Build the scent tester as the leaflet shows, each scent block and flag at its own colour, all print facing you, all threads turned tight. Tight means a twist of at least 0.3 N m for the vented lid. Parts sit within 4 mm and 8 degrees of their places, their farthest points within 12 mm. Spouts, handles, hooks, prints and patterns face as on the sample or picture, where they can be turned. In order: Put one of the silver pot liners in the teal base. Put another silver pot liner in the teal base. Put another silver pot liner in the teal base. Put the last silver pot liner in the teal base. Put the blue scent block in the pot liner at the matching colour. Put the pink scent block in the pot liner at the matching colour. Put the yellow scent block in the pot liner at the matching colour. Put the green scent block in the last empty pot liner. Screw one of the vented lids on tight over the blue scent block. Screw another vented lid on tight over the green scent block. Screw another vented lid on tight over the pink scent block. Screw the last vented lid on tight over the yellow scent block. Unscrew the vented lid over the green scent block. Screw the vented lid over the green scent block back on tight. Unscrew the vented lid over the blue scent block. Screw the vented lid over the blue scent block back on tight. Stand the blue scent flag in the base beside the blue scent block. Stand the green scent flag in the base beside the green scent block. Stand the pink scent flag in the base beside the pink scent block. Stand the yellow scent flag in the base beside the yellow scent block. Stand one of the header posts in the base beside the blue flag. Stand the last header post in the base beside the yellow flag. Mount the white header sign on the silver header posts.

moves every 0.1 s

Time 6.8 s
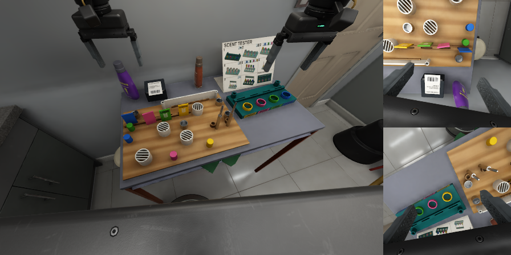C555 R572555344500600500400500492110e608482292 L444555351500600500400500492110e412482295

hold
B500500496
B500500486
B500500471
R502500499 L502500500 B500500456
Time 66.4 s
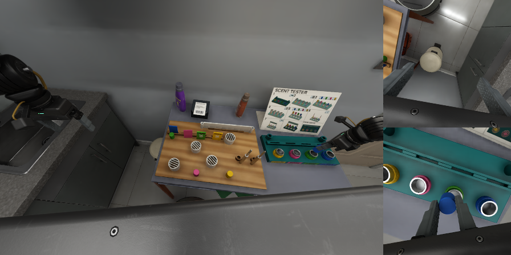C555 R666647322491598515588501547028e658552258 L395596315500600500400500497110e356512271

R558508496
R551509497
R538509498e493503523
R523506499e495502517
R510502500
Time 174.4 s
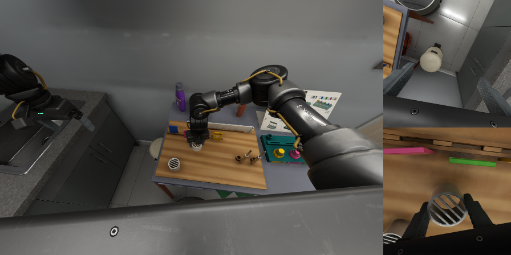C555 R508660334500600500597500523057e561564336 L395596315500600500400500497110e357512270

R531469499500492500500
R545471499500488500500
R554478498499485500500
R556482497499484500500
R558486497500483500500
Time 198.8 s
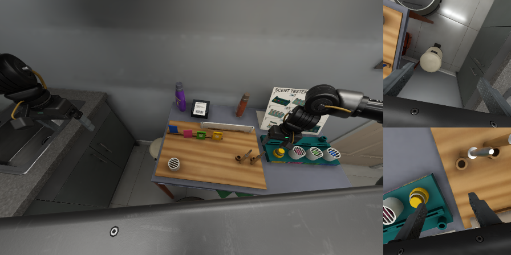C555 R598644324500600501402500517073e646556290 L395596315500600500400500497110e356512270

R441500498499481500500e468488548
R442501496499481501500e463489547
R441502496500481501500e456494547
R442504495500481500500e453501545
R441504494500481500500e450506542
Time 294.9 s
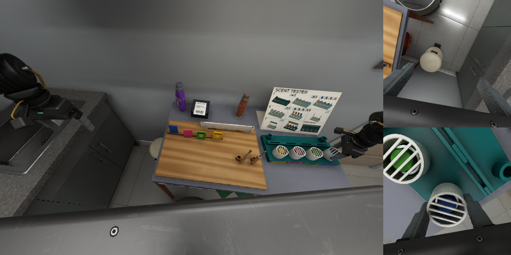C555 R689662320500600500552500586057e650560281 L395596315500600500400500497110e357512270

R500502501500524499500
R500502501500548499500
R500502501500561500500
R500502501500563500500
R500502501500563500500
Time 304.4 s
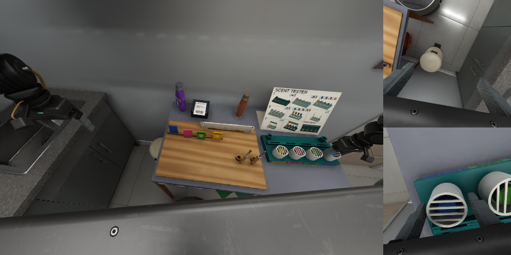C555 R689663320500600500400500494071e647573282 L395596315500600500400500497110e356512270

R500500500500437500500
R500500500500436500500
R501499500500436500500
R500499500500437500500
R500499500501436500500
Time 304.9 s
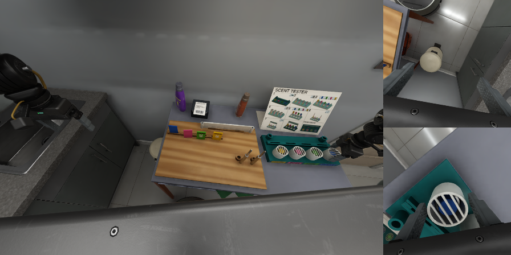C555 R689663320500600500463500407071e648570282 L395596315500600500400500497110e356512270

R500500500501436500500
R500500500500437499500
R500500500500437499500e503490499
R500499500500437500500
R500499500500440500460
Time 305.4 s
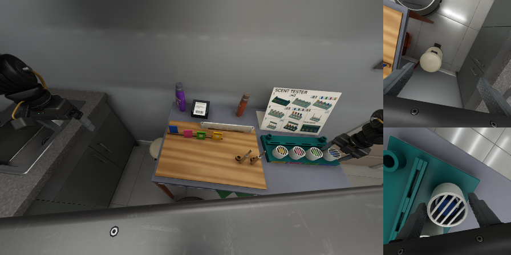C555 R689663320500600500567500426071e649566281 L395596315500600500400500497110e356512270

R500500500500461500460
R500500499500484500460
R500500500500498500460
R500500500500504500490
R500501500500525500490
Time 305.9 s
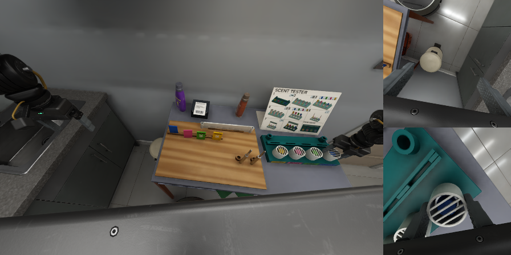C555 R689663320500600500580500440057e650565281 L395596315500600500400500497110e356512271

R500502500500548500490
R500502500500561500500
R500502500500564500500
R500502501500565500500
R500502501500565500500
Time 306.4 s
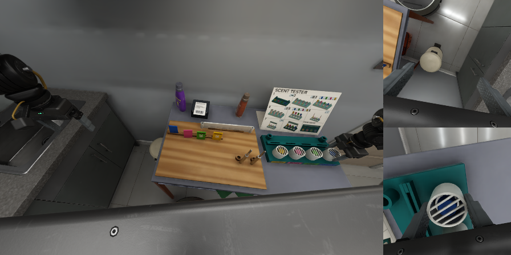C555 R689663320500600500486500401057e649568282 L395596315500600500400500497110e357512271

R500502501500564500500
R500502501500565500500
R500502501500564500500
R500502501500564500500
R500502501500564500500
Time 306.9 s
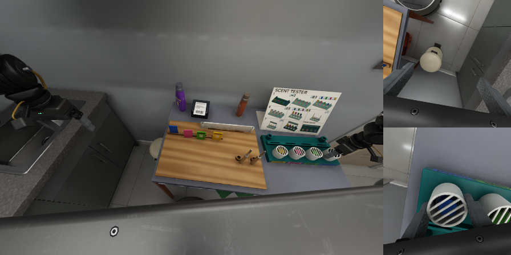C555 R689663320500600500405500470057e647572283 L395596315500600500400500497110e357512271

R500502501500564500500e499502498
R500502501500563500500
R500502501500563500500
R500502501500564500500
R500502501500565500500
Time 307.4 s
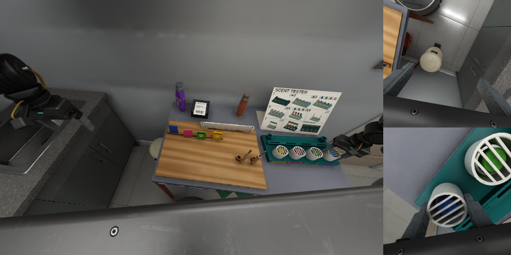C555 R689663320500600500430500572057e647573284 L395596315500600500400500497110e357512271

R500502501500565500500
R500502501500561500500
R500502501500539500500
R500502501500517500500
hold
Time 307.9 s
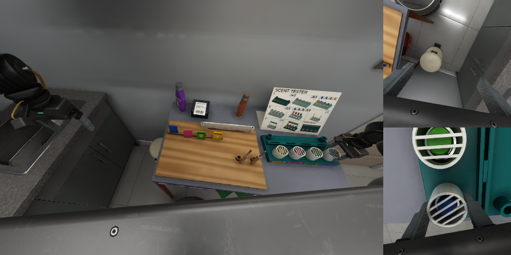C555 R689663320500600500493500600057e646575285 L395596315500600500400500497110e357512271

hold
R500502501500500500514
hold
hold
hold
R501500500500496500500
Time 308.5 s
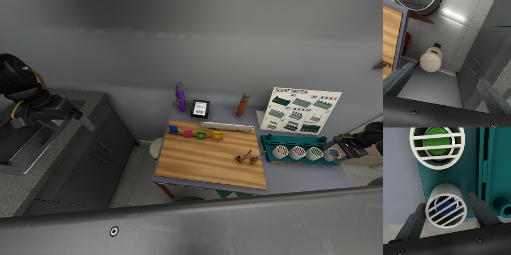C555 R689664320500600500493500600071e645575284 L395596315500600500400500497110e356512270

R500499499500475500500
R500498499500452500500
R500499499500439500500
R500499500501436500500
R500500501500436500500
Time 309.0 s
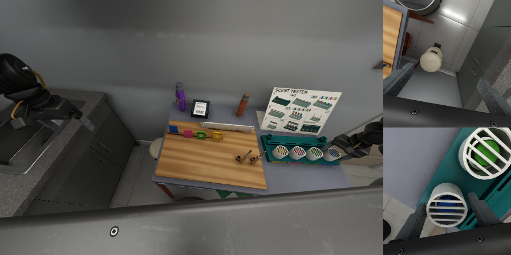C555 R689664320500600500425500566071e647574283 L395596315500600500400500497110e357512270

R500500500500437500500
R499500500500437500500
R500499499500436499500
R500499500500436500500
R500499500500437500500
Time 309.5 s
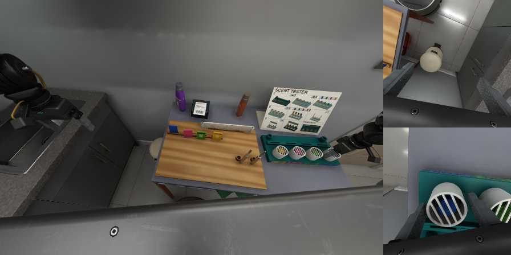C555 R689663320500600500408500461071e648571282 L395596315500600500400500497110e357512270

R500500500500437500500
R500500500500437500500
R500500500500436500500
R500500500500436500500
R500499500500436500500
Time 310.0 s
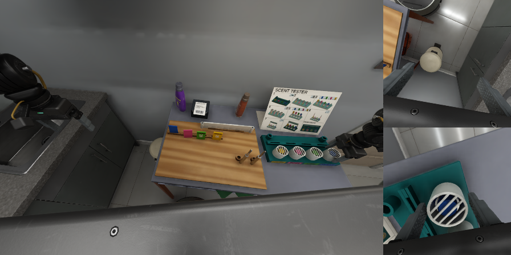C555 R689664320500600500495500400071e649569281 L395596315500600500400500497110e356512270

R500499501501436500500
R500499500501436500500
R500500499500440500460
R500500500500461500460
R500500500500484500460
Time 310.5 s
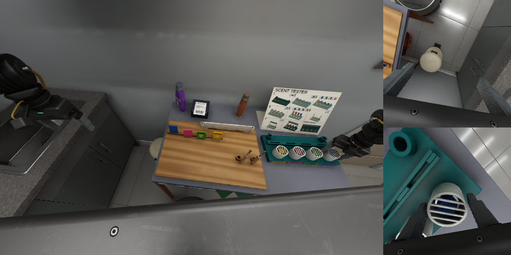C555 R689663320500600500581500441060e649566281 L395596315500600500400500497110e356512270

R500500500500497500460
R500500500500504500490
R500501500500524500490
R500502500500545500490
R500503500500557500500
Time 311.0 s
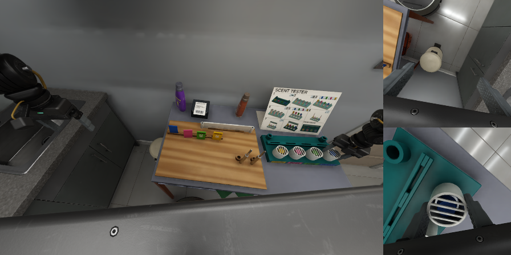C555 R689663320500600500562500422057e649567281 L395596315500600500400500497110e357512270

R500503500500559500500e499503499
R500503501500559500500
R500503501500560500500
R500504501500560500500
R500504501500558500500
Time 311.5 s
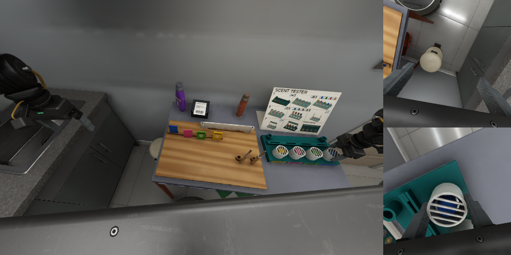C555 R689664320500600500464500407057e649569282 L395596315500600500400500497110e357512271

R500504501500559500500
R500504501500560500500
R500505501500559500500
R500505501500559500500
R500505501500559500500
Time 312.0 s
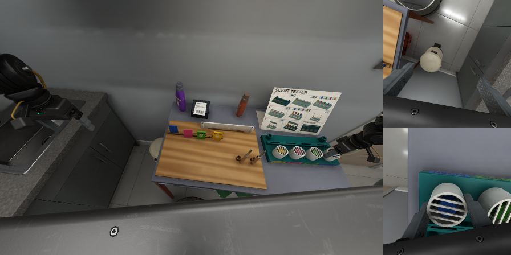C555 R690664320500600500401500483057e647572283 L395596316500600500400500497110e357512271

R500505501500559500500
R500506501500560500500
R500506501500559500500
R500506501500560500500
R500506501500556500500
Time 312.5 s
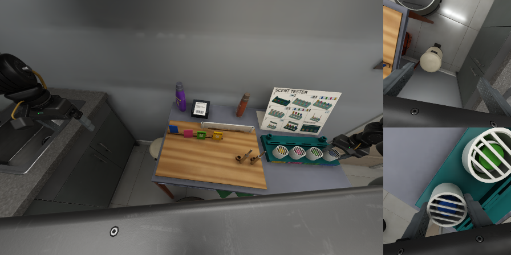C555 R690664320500600500435500576057e646575285 L395596316500600500400500497110e357512271

R500506501501536500500
R500506501500516500500
hold
hold
R500506501
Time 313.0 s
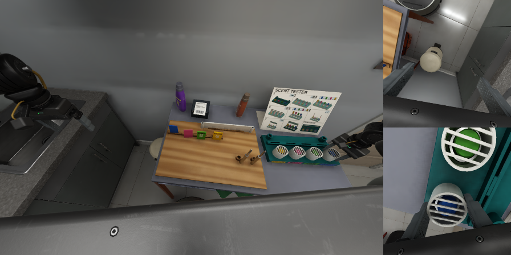C555 R690664320500600500458500591057e646575285 L395596316500600500400500497110e357512271

R500506501500506501514
hold
hold
R500503500500504500500
R500493500
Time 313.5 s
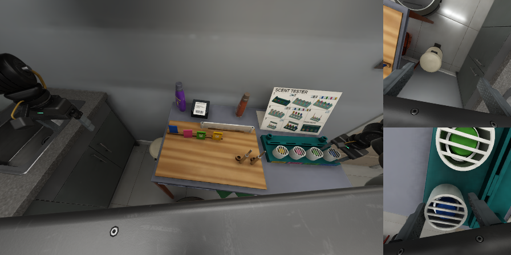C555 R689666320500600500462500592071e644576285 L395596315500600500400500497110e356512270

R500479499
R498469499500499500500
R495466500500496500500
R486468503500489500460e515481475
R473470506500478501460e514477475
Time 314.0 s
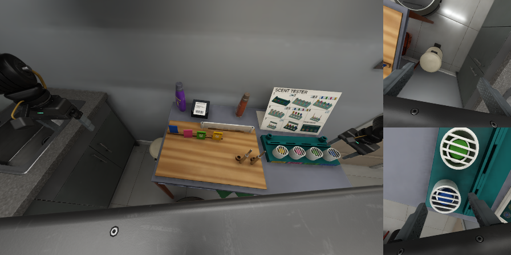C555 R687652321501600500456500590071e651569275 L395596315500600500400500497110e356512270

R460476506499468501460e512475479
R453481507499462501461e508479487
R449487508499460502500e504485494
R449491510499459502500e501491501
R450493510499458501500e499494506
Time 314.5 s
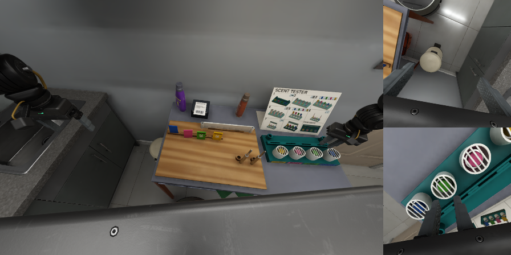C555 R665643324500600498412501547023e655560269 L395596315500600500400500497110e357512271

R450495510499458501500e498493511
R450496510498459501500e496491516
R450496510498459501500e494493519
R450496510499459500500e493492521
R451498509499459500500e491490525
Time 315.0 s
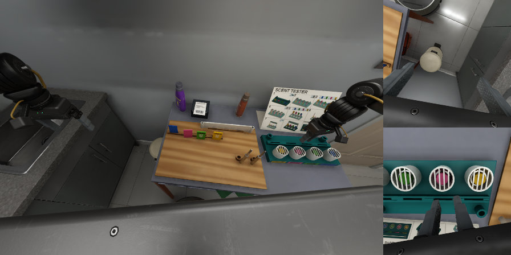C555 R639641329501600496403500476023e653556276 L395596315500600500400500497110e357512270

R451499509499459500500e489487528
R452499509498459500500e485484532 Le500499500
R452499509498460499500e482481535
R452499509499460499500e478481536
R452500509499460499500e478486535
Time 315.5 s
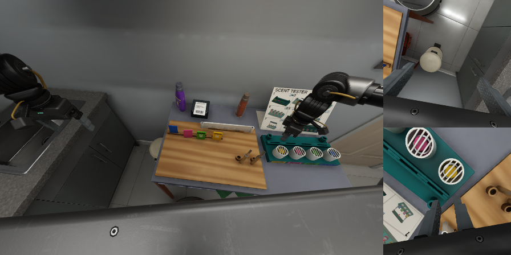C555 R615640334506600496443500418023e645548293 L395596315500600500400500497110e357512270

R451500509499459499500
R451501510500459499500
R451501510500459499500
R451502510500460499500
R450501510500460499500e464497533
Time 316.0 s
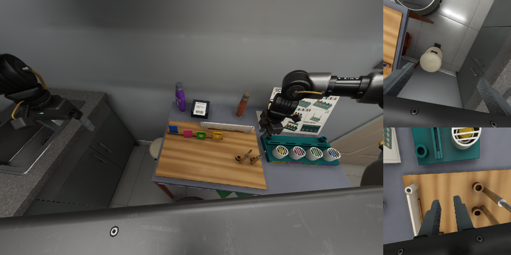C555 R590641339509600501513500401023e630546311 L395596315500600500400500497110e356512270

R449501510500460499500e463497531
R449501510501459499500e461497529
R449502510501459499500
R448502511501459500500
R448504511501460500500
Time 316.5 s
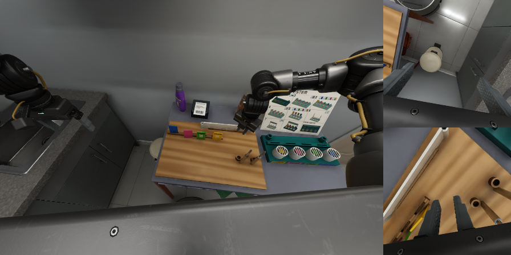C555 R564642344508599508575500434023e610546325 L395596315500600500400500497110e357512271

R447503511501460500500
R445503511501459500500
R444503510501459500500e455499516
R444503510502459500500e458501513
R443503511502459500500e458506511
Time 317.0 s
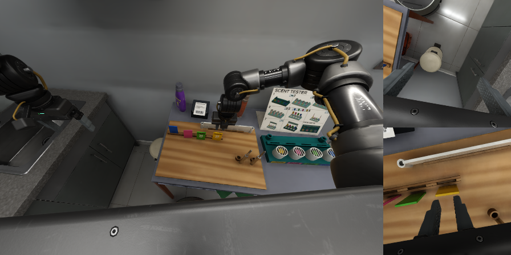C555 R536644350500599513600500500023e588547334 L395596315500600500400500497110e357512270

R442504510501459500500e459508509
R441503511501459501500e456503507
R441505510501460501500e454501505
R441505510502461501500
R440505510502461501500
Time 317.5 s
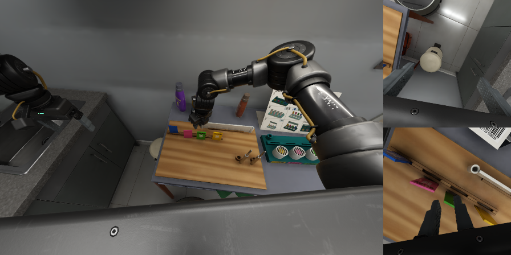C555 R505646355491599511576500566023e565549337 L395596315500600500400500497110e357512270

R442505510501462501500
R442506510501462502500
R444508509501464502500
R451508508501470501500
R463508506500479501500
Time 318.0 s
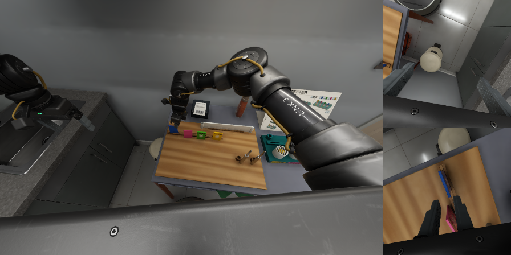C555 R477650360484599504522500597023e537552333 L395596315500600500400500497110e357512270

R478506504500488501500
hold
hold
hold
hold
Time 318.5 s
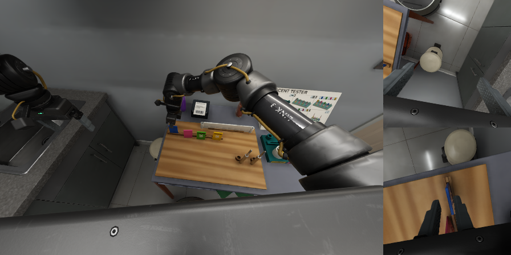C555 R471651361483598502512500599023e531554330 L395596315500600500400500497110e356512270

R500511501501501500500
R500523503
R500528502
R500523501500501500477e496522495
R501514500
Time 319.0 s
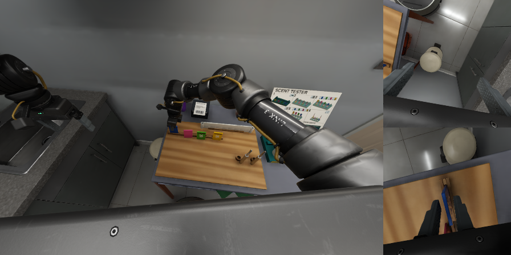C555 R471660362483598503513500599023e529562329 L395596315500600500400500497110e357512270

hold
hold
hold
hold
R500498500
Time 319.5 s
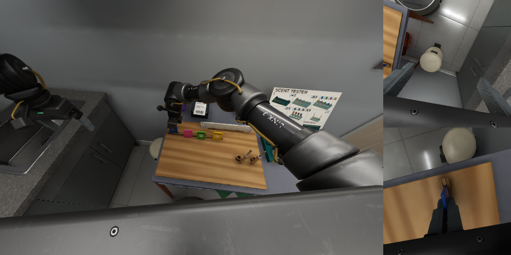C555 R471662362483598503513499599004e529563329 L395596315500600500400500497110e357512270

R500491500
R501483500
R501476500
R504473500500501500500
R512470501500504500500
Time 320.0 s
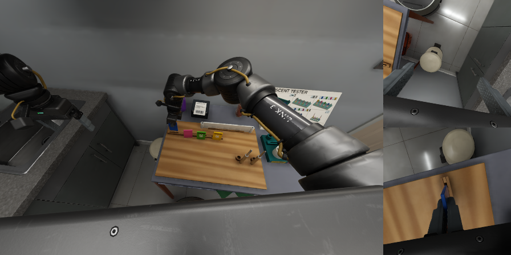C555 R472652362483598503514499599004e531556331 L395596315500600500400500497110e357512270

R524471503500509500500
R540475505499515500500
R553480506499520500500
R560486506499523500500
R562490505500523500500
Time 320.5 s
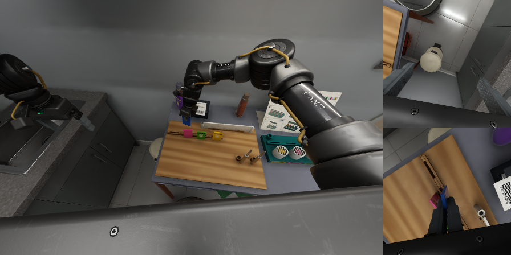C555 R495641364484598508544500590004e554547336 L395596315500600500400500497110e356512270

R561493503500524500500
R560494502500524500500
R561496500499524500500
R562496500499525500500
R561497498500525500500
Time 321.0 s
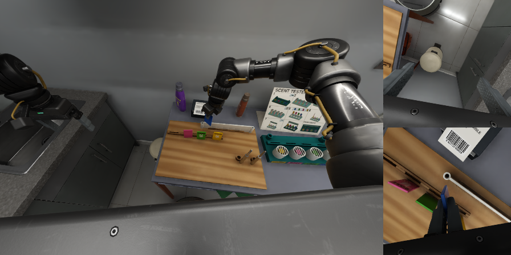C555 R526638365489598514578500563004e584546335 L395596315500600500400500497110e357512270

R561497497500525499500
R561498495500525500500e547496484
R561498495499525500500
R561498493499526500500
R560498492500526499500
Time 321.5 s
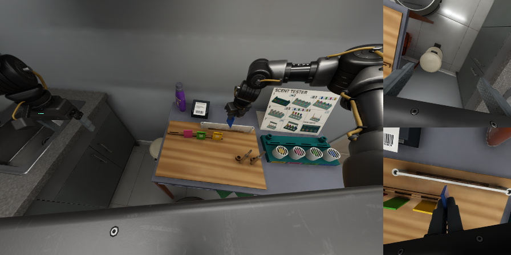C555 R557638362496598517597500523004e608546326 L395596315500600500400500497110e357512270

R561498492500526499500
R562498491500526500500
R561499491500526500500e536498473
R562499489500526500500
R559499489500525500500
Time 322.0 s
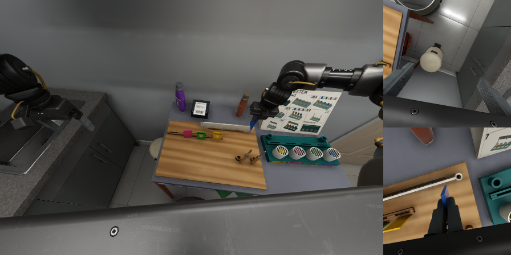C555 R589637357504598517597500477004e628545313 L395596315500600500400500497110e357512270

R561500488500526500500
R560500489500525499500
R561501488500525499500
R559501488500525500500e521500472
R560502487500525500500
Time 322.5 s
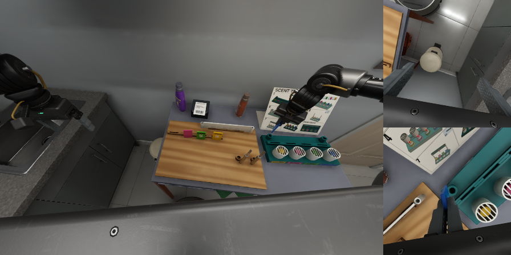C555 R619637351511598514578500437004e642546297 L395596315500600500400500497110e356512270

R560502487500524500500
R560503486500524500500
R560503487500524500500
R560503487500524499500
R560504487500523499500
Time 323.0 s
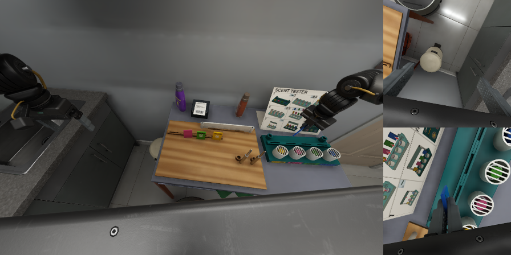C555 R650639345515599508545500410004e649548285 L395596315500600500400500497110e356512270

R559505487500523499500
R559506487500523500500e503501496
R559507487500522500500
R558507488500521499500
R556509488500520499500
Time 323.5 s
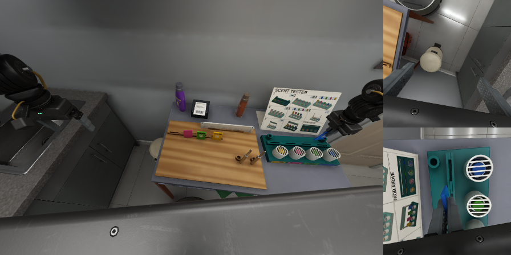C555 R680642338517599501507500400004e650551284 L395596315500600500400500497110e356512270

R544509491500515499500
R530509494500510499500
R515506498
hold
R500499500
